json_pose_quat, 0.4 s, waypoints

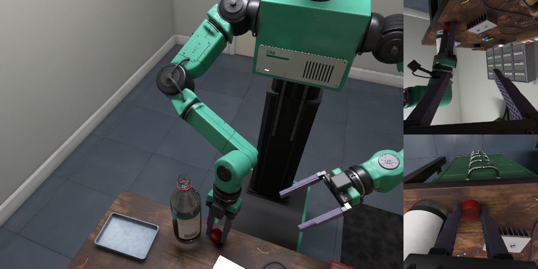R 489 -90 770, 25 -4 -97, 16 99 0, 33. L 445 79 928, 58 -74 -34, 79 61 -1, 80. Camera 878 26 1540, -67 -27 -70, -37 93 0
{"right": {"position": [0.489, -0.090, 0.770], "rotation": [0.129, 0.078, 0.988, -0.012], "gripper": 0.033}, "left": {"position": [0.445, 0.079, 0.928], "rotation": [0.515, 0.358, 0.736, -0.255], "gripper": 0.080}}

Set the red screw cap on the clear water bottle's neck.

{"right": {"position": [0.489, -0.089, 0.841], "rotation": [0.130, 0.078, 0.988, -0.012], "gripper": 0.023}}
